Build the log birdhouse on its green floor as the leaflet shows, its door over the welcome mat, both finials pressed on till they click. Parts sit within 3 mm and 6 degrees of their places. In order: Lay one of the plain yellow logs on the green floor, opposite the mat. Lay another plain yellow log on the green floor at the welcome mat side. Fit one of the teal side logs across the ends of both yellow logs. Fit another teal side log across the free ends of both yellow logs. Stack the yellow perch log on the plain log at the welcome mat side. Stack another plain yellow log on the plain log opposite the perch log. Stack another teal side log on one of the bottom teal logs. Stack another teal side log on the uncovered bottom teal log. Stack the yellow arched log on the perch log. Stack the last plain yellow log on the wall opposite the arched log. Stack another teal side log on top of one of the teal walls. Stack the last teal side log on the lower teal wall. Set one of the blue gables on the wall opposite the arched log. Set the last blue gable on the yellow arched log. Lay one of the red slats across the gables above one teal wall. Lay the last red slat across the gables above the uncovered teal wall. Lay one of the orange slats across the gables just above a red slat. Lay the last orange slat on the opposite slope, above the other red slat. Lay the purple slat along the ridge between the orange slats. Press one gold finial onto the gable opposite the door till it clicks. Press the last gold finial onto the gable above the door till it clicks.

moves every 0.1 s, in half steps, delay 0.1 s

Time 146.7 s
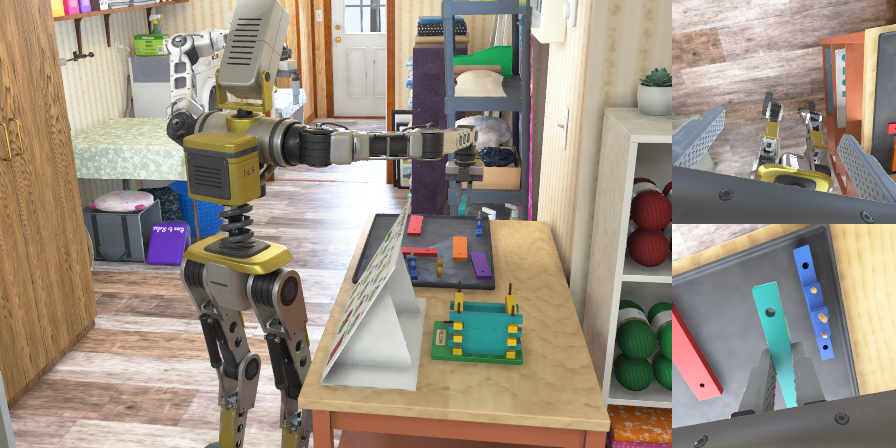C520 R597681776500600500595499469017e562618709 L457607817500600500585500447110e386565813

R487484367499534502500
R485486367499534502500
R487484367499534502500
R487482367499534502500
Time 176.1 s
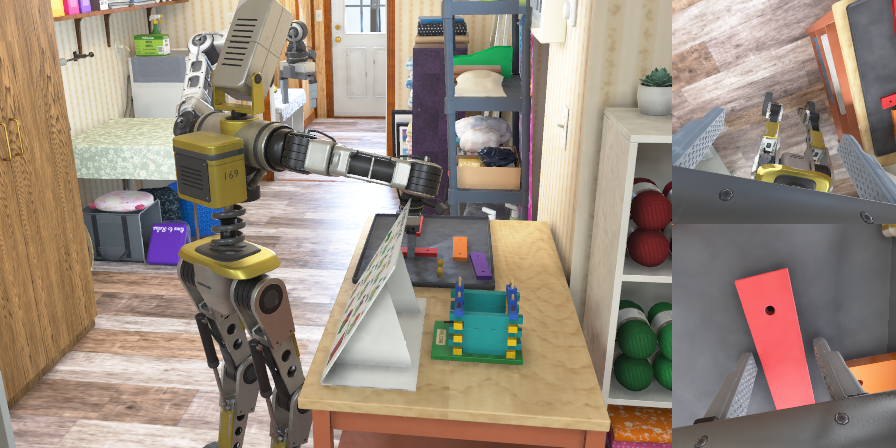C520 R552703734500600500485500401055e550628666 L472607804500600500572500431110e402564815

R500500500500500500460
hold
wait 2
R501476498
R502450496
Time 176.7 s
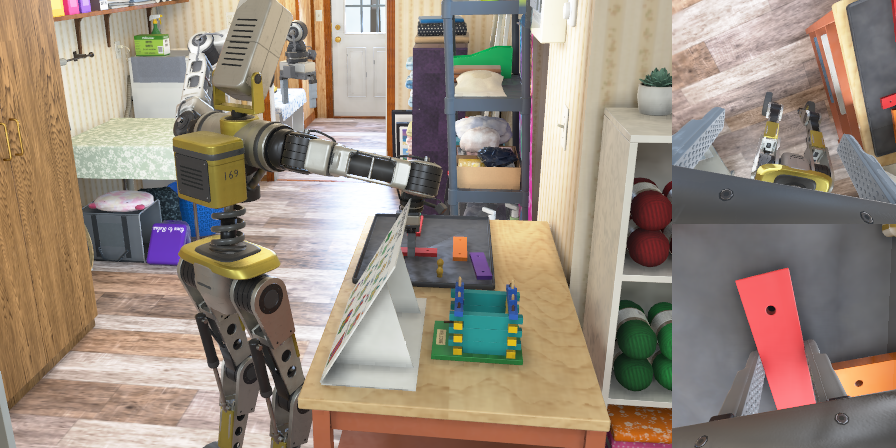C520 R552703734500600499485499401039e550627665 L472607804500600500572500431110e402564815

R509426482
R518416460
R533426429500502500500
R543444405
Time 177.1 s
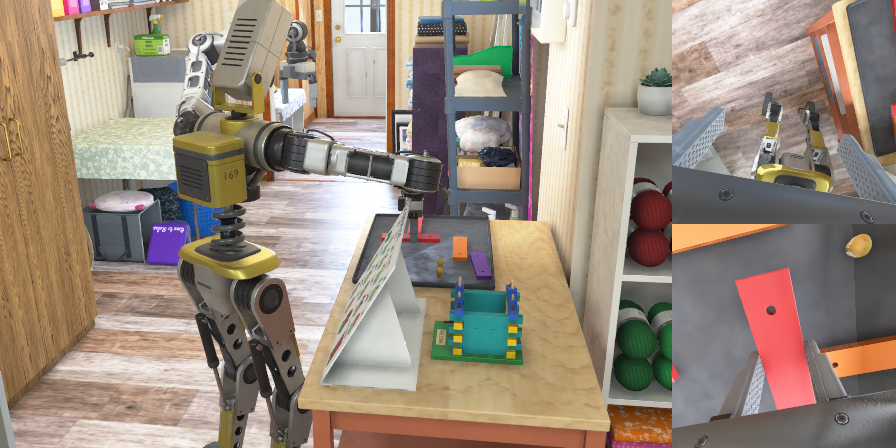C520 R555687728500600500485500401039e548621655 L472607804500600500572500431110e402564815

R549462390
R551472387
R550474384
R548470383
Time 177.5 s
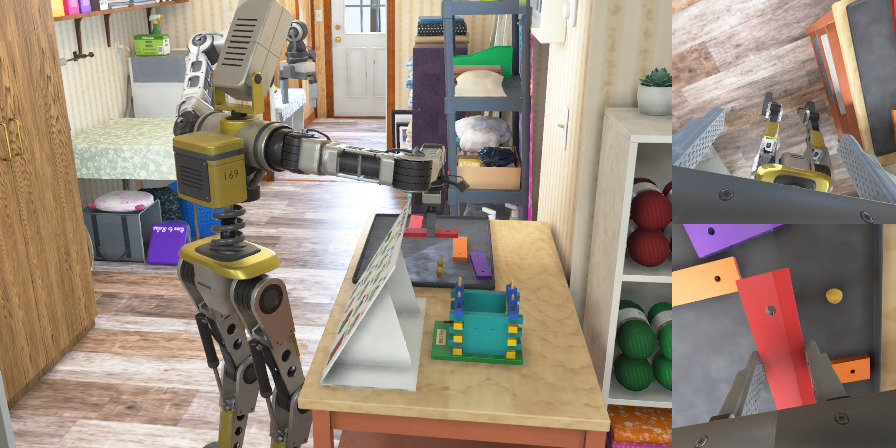C520 R565679705500600500484500401039e537615637 L472607804500600500572500431110e402564815

R541466383500502500500
R535462383
R531460383e445490449
R527462381
